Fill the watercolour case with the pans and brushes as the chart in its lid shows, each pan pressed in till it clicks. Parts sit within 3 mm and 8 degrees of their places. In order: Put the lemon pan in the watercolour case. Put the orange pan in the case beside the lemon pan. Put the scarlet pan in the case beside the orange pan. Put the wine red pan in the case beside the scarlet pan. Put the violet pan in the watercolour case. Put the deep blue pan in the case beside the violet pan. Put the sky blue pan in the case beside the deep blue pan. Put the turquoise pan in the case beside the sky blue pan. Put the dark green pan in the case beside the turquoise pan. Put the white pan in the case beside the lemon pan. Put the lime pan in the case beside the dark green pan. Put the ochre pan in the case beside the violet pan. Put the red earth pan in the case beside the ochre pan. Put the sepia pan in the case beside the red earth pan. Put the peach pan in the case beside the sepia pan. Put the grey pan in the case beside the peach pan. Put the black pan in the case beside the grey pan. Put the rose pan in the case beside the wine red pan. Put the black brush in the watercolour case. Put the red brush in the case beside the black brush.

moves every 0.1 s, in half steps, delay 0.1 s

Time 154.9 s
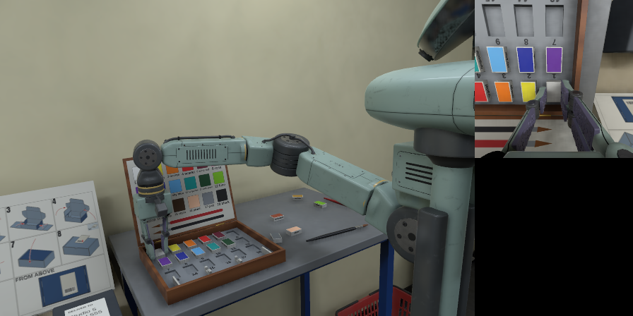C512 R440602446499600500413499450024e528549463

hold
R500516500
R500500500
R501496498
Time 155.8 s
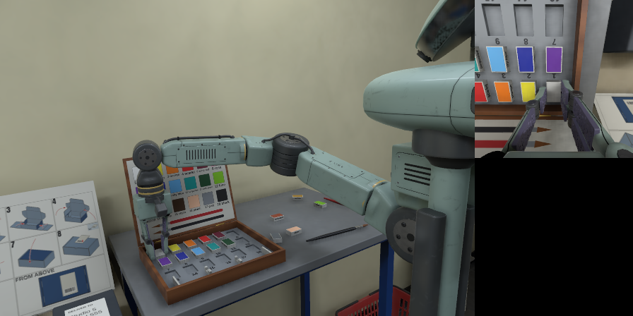C512 R440601446500600500413500450030e528548463

hold
R500492500
R500480500
R513468509
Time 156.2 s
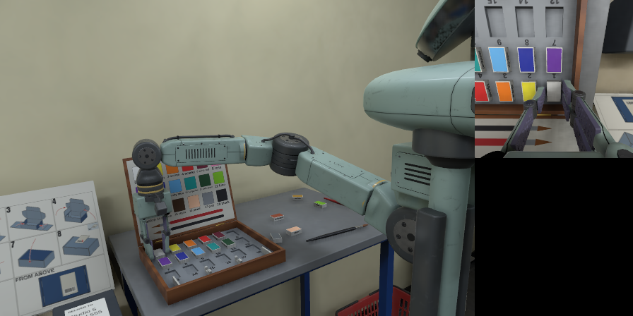C512 R440600446500600499413500450030e528547462

R540460524e540472518
R568464540500498500500e565470535
R586474550e586478544
R595486558500498500500e596488548
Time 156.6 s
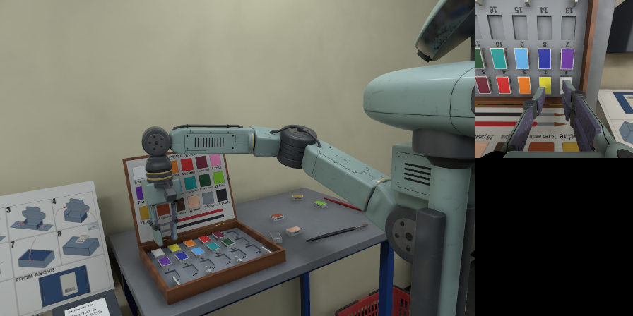C512 R452592453500600500414500450030e541542469

R597494562e600494543
R597498562500498497500e598498536
R598500560500496497500e596500529
R598502560e600502525
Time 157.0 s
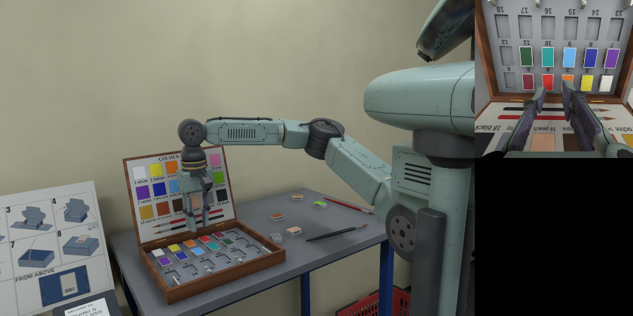C512 R470591465500600500414500448030e562541477

R596502561498498499500e595504518
R597500562e597506512
R597500562498498499500e594508507
R597500562e594508501
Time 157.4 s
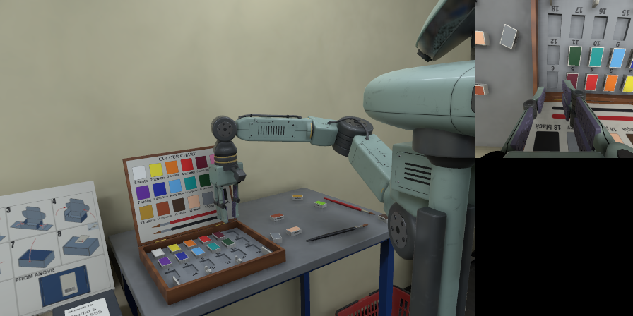C512 R491591478500600500415500447030e583542480

R597500562501498498500e589510497
R594500562501498498500e585512493
R593500561e577512490
R593500564498498499500e575512486
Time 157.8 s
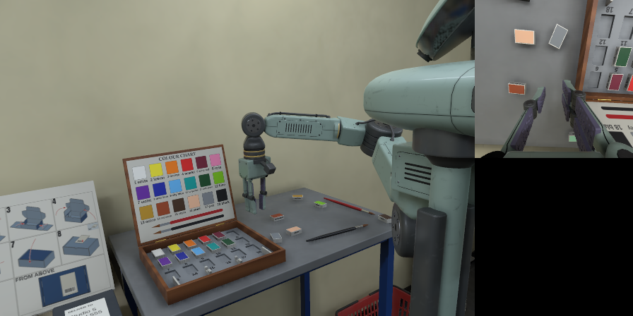C512 R511591491500600500416500446030e602545478

R593502564e570512483
R594502565501498498500e567510481
R594500562e561514481
R596498563e557514480
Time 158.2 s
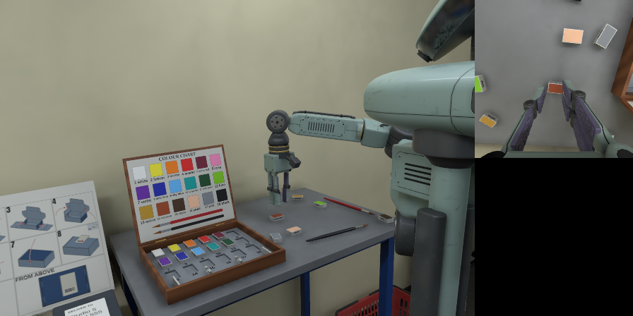C512 R531591504500600500417500444030e617547474

R594500565500498500500e552512479
R591504562e544508480
R594506565
R587512558
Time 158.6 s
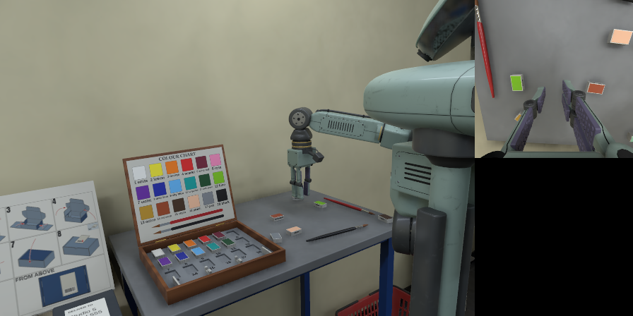C512 R552591518500600500417499444030e627550470

R568520547
R545522533
R521520515501498498500
R503516503e505502497
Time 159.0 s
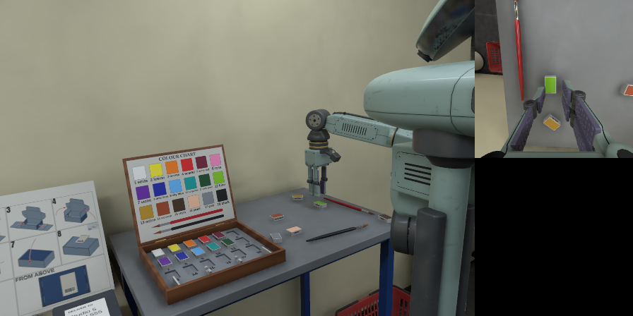C512 R565595527500600500417499444030e631554469

R498510499
R500504500
hold
hold
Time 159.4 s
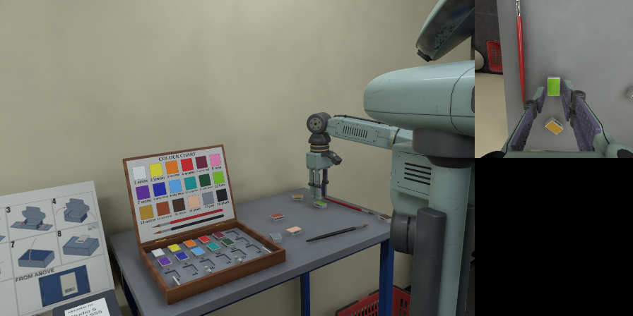C512 R565597527500600500418500443030e631554469

hold
R499514502500500500506
R500528503
R502534501
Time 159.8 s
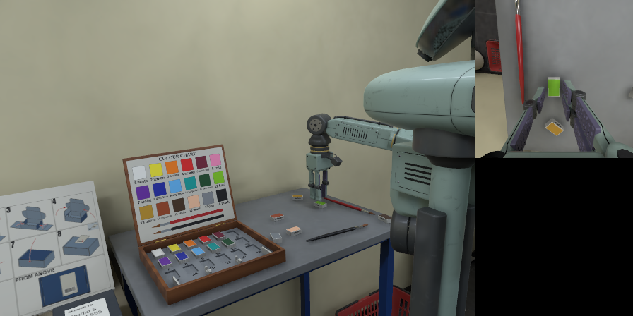C512 R565600527500600500418500443036e631556469

R501528498
R498516499
hold
hold
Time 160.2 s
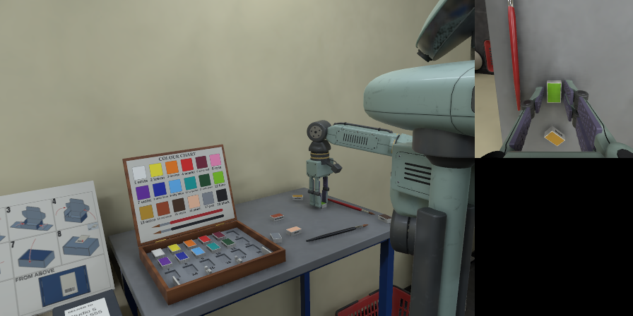C512 R565604527500600500418500443036e632558469

hold
R500500500500500500479
hold
hold
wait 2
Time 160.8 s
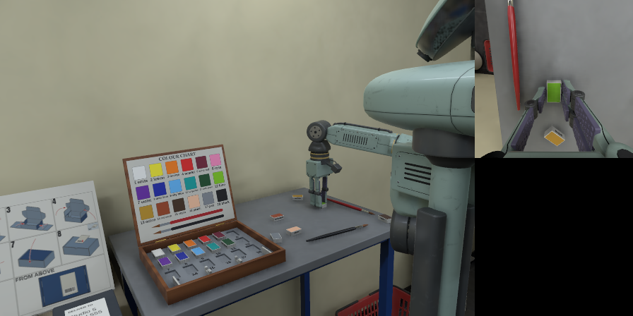C512 R565604527500600500418500443025e632558469

hold
hold
hold
hold
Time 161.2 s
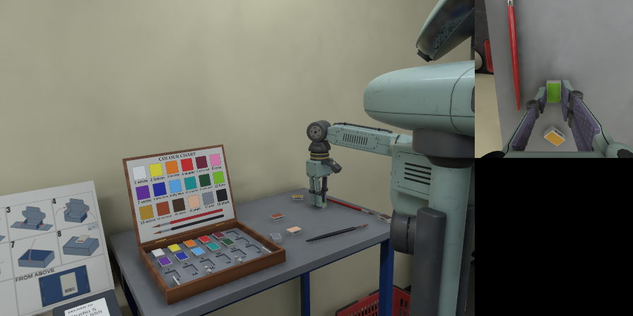C512 R565604527500600500418500443024e632558469

hold
R502494501
R502484501
R495464496e494476498
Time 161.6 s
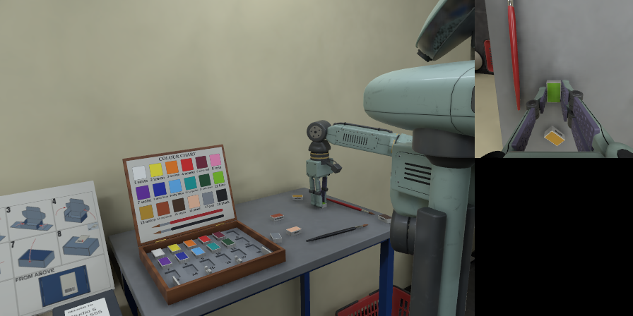C512 R565602527500600500418500443024e632558469

R489442488500502500500e488462498
R471438472
R448452453500502500500
R431472436e479478506
